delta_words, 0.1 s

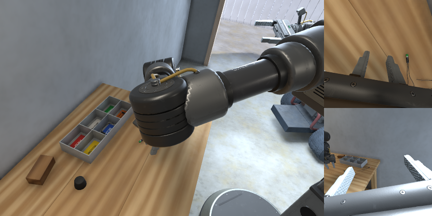R 451 307 891, -100 7 3, 1 -22 98, 110. L 20 590 469, -16 98 -11, -40 3 92, 38. Camera 673, 6 66 75, 100 -10 0

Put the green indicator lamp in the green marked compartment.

R right 0 tipaway 0 L right 12 up 1 away 13 tipnear 1
